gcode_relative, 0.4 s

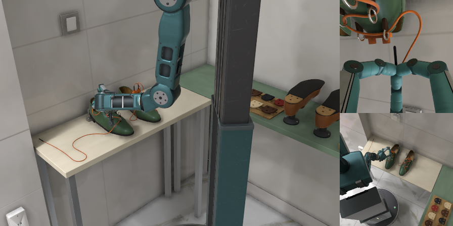R 387 -334 151, 44 -87 -21, 79 27 54, 0, tips 0 -8 137, 6 3 137, -7 4 136. Base. Camera 148 1215 934, -4 -87 -49, -100 5 -1

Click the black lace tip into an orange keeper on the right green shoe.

G91 G1 X-6.7 Y-15.1 Z1.7 A-3.2 B-2.5 C0.3 S0.0
M100 (thumb) 0.0 -2.9 1.9
M100 (index) 4.0 2.0 2.9
M100 (middle) -3.8 1.9 2.1
